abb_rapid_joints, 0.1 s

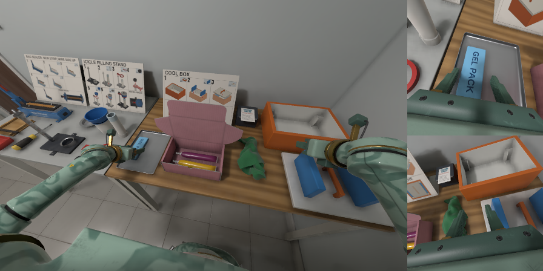R joints 25 44 -17 134 62 -108 74, 496 -278 217, 71 0 -71, 0 -100 -1, 45. L joints -8 52 -3 108 44 -48 37, 472 429 39, 70 0 -71, 0 -100 0, 72. Torso joints 315. Base. Head 11 49. Camera 152 16 588, 65 13 -75, 20 -98 0
T_ROB_R: MoveAbsJ [25.2,44.1,-17.4,133.9,61.5,-108.2,74.4], vmax, fine, tool0;
T_ROB_R: g_MoveTo 44.6;
T_ROB_L: MoveAbsJ [-7.6,51.5,-3.1,107.7,43.6,-47.9,36.7], vmax, fine, tool0;
T_ROB_L: g_MoveTo 71.8;
Set_torso [315.2];
Set_base [0.0,0.0,0.0];
Set_head [11.4,48.6];

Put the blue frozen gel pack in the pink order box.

T_ROB_R: MoveAbsJ [25.2,44.1,-17.3,133.9,61.5,-108.1,74.3], vmax, fine, tool0;
T_ROB_L: MoveAbsJ [-3.6,49.9,-6.2,103.4,43.3,-46.4,34.5], vmax, fine, tool0;
Set_base [0.0,0.2,0.0];
